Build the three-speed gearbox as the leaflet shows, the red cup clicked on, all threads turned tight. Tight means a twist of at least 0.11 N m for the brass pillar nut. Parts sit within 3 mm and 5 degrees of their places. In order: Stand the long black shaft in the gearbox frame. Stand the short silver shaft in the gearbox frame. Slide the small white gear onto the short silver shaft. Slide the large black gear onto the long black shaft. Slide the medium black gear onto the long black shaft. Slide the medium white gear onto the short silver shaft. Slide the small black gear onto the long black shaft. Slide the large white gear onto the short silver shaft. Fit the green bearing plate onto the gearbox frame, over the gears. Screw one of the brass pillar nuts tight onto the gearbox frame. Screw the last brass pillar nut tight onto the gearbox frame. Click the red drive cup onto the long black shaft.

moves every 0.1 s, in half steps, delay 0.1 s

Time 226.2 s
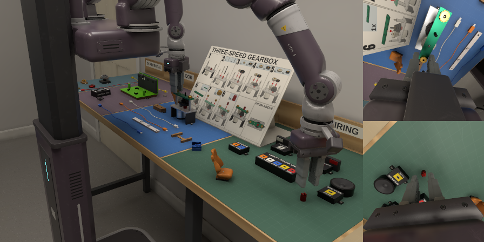C522 R572607415501600500403500477023e533499443 L493594561500600500441500420023e475468562

L498498500498390500500
L496498501500392500500
L496498501500392498500
L498500500498388498500
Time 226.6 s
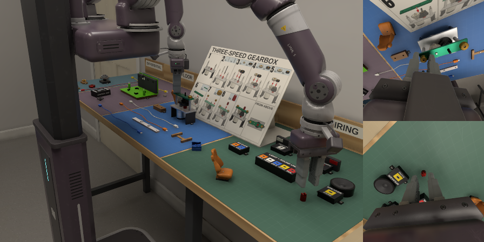C522 R572607415501600500403500477023e533499443 L493594561500600500518500402023e476468562

L498500500498390500500
L498498500498390500500
L498498500500390500500
L498498500500388498500
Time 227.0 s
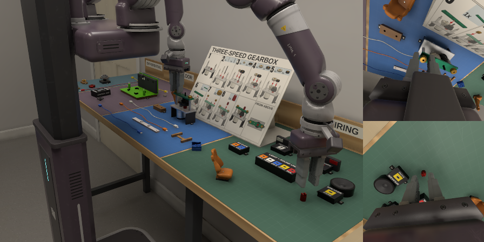C522 R572607415501600500403500477023e533499443 L493594561500600500584500446023e476468562

L496498501498388498500
L496498501498390500500
L498500500498390500500
L498500500500388500500
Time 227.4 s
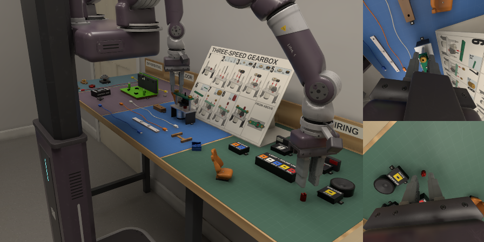C522 R572607415501600500403500477023e533499443 L493594561500600500597500525023e476468562

L496498501500388500500
L496498501500390498500
L498498500498396498500
L498498500498434500500
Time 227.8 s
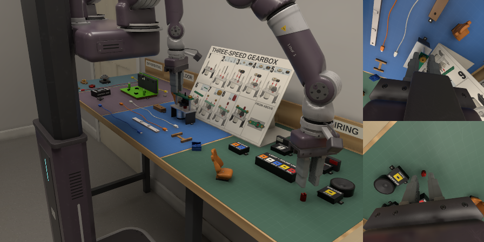C522 R572607415501600500403500477023e533499443 L492594561500600500548500588023e476468562

L498498500500476500500
hold
L498500500500502500477
hold
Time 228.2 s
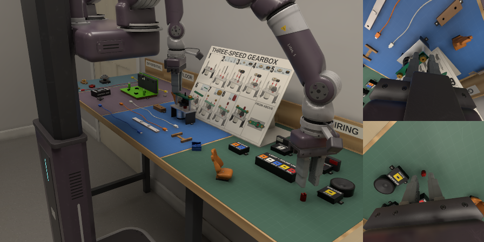C522 R572607415501600500403500477023e533499443 L493594561500600500530500596022e476468562

hold
hold
L496498503500508500500
L496498503500546500500
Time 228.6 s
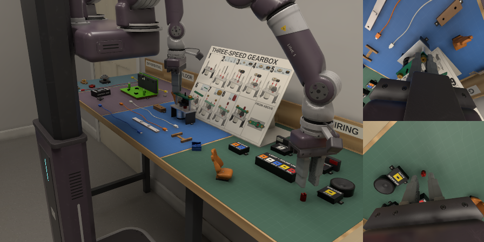C522 R572607415501600500403500477023e533499443 L493594561500600500531500595015e476468562

L498500502500586500500
L498500502502606500500
L498500502502612500500
L498500502500612500500
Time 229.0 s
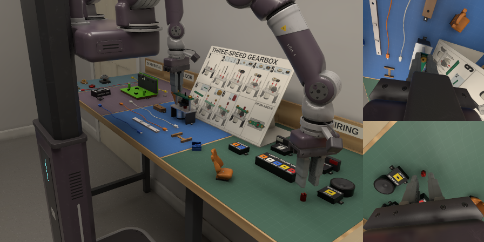C522 R572607415501600500403501477023e533499443 L493594561500600500581500559015e477468562

R498498502 L498500502500610500500
L498500502502610500500
L498500502502610500500
L498500502500610500500
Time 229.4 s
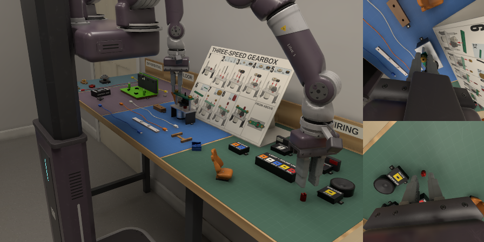C522 R572607415501600500403500477023e533499443 L492594561500600500598500482015e477468562

L498500502500612500500
L498500502502612500500
L498500502502612500500
L498500502500610500500
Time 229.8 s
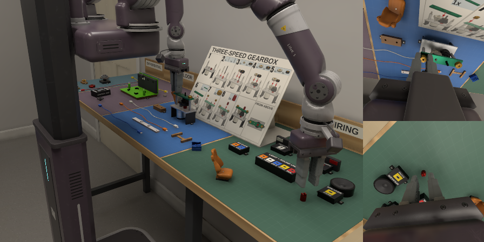C522 R572607415501600500403500477023e533499443 L492594561500600500553500415015e478468562

L498500502500612500500
L498500502502612500500
L498500502502610500500
L498500502500612500500
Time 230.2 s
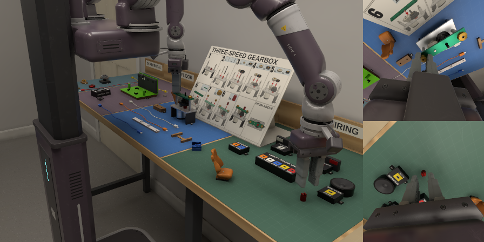C522 R572607415501600500403500477023e533499443 L492594561500600500474500404015e480467562

L498500502500610500500
L498500500500610502500
L498498500502610502500
L498498500502610500500
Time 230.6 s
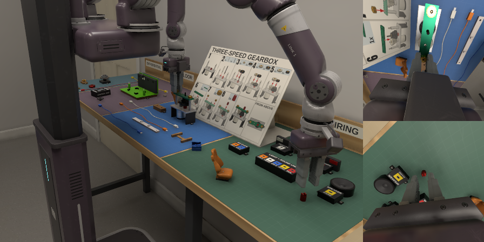C522 R573607415501600500403500477023e533499443 L492594561500600500411500454015e483467562

L498498500502610500500e496500499
L498498500502610500500e498502498
L498500500502610500500e502502498
L498498500500610500500e500502498
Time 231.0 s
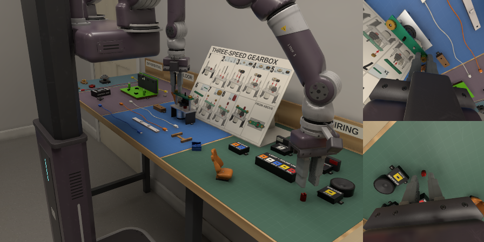C522 R572607415501600500403500477023e533499443 L493594561500600500406500533015e483467562

L498498500500610500500e500502498
L498500500502610500500e500500498
L498500500502602500500e500500498
L498498500500564500500e500502498
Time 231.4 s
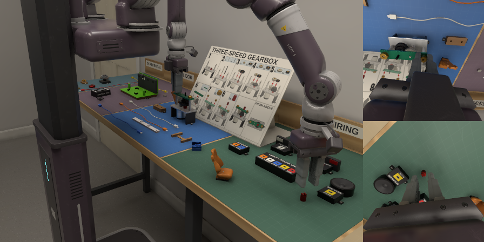C522 R572607415501600500403500477023e533499443 L493594561500600500460500592015e483467562

L498498500500524500500e437514503
Le435514501
Le435514501
Le435514501
Le435514501
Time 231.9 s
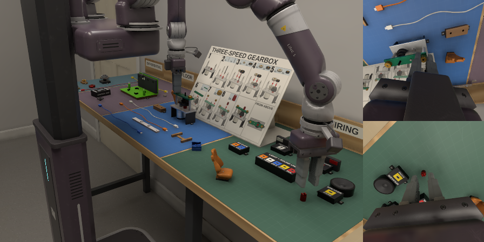C522 R572607415501600500403500477023e533499443 L493594561500600500478500598014e483467562

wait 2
L498498500500502500510
L498498500500502500508
L496500501500500498500
L494500501
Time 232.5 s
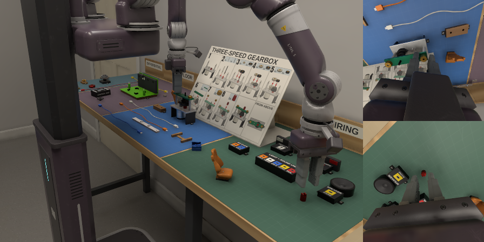C522 R572607415501600500403500477023e533499443 L493594561500600500479500598022e484467562

L496498501500476500500
L496500501500432500500
L498500500500400500500
L496498501498390498500
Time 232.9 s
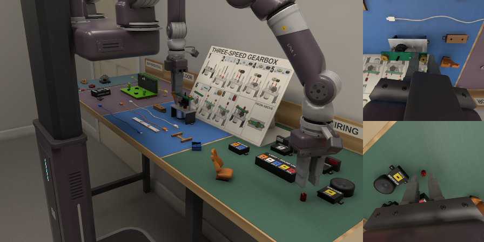C522 R572607415501600500403500477023e533499443 L493594561500600501448500586022e483467562

L496498501498390498500
L496500501498392500500
L496500501498392500500
L498500502500390500500
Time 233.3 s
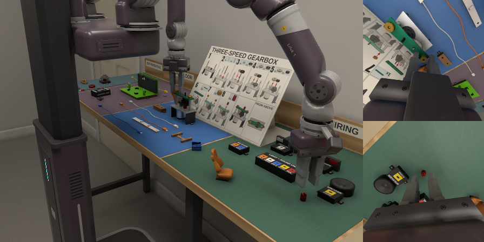C522 R572607415501600500403500477023e533499443 L493594561500600500402500519022e483467562

L496498501500392500500
L496498501500392500500
L496498501498396500500
L496500501498404498500
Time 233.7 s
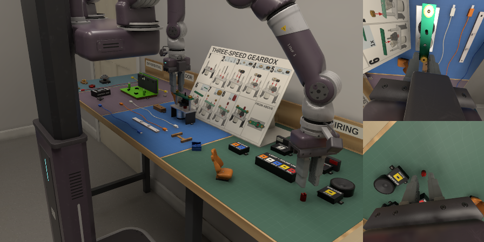C522 R572607415501600500403500477023e533499443 L493594562500600501419500442022e482467562

L496500501498412498500
L498498500500414500500
L498498500498414500500
L498498500500412500500
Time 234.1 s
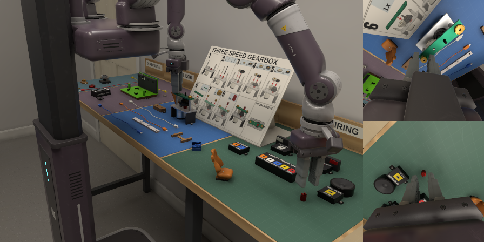C522 R572607415501600500403500477023e533499443 L493594562500600500473500404022e483467562

L496498501500402500500
L496500501500394500500
L496500501500392498500
L498498500498392498500
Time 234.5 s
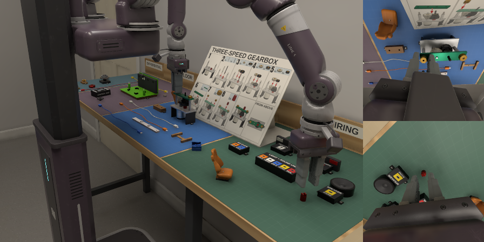C522 R572607415501600500403500477023e533499443 L493594561500600501545501411022e484467562

L498498500498390498500
L496498501498390500500
L496500501498392500500
L496500501500390498500
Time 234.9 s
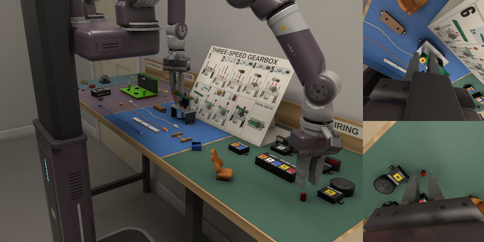C522 R572607415501600500403500477023e533499443 L493594561500600500596500473022e483467562

L496498501500390498500
L494498501498392500500
L496500501498392498500
L496500501500390498500
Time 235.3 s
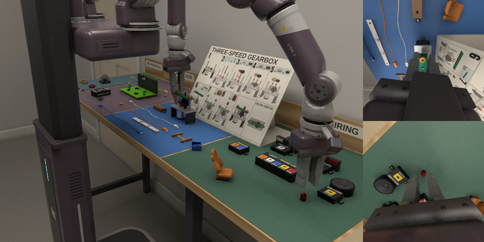C522 R572607415501600500403500477023e533499443 L493594562500600500586500552022e483467562

L496498501500390500500
L496498501498412500500
L498500500500454498500
hold
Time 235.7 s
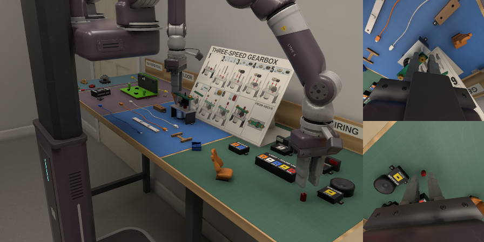C522 R572607415501600500403500477023e533499443 L493594562500600500532500595022e483467562

L496498501500500500500
L494498501500502500478
hold
hold
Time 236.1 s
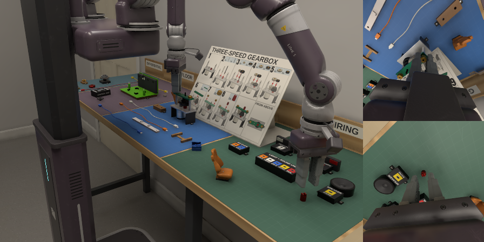C522 R572607415501600500403500477023e533499443 L493594561500600500530500595015e483467562

L499500504500500500500
L499500504500520500500
L499500504502564500500
L499500504502598500500
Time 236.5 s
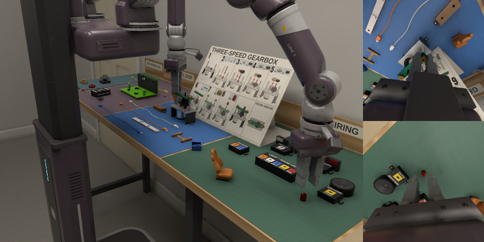C522 R572607415501600500403501477023e533499443 L493594561500600500541500591014e483467562

L499500504502612500500
L499500504502612500500
L499500504502612500500
L499500504502612500500
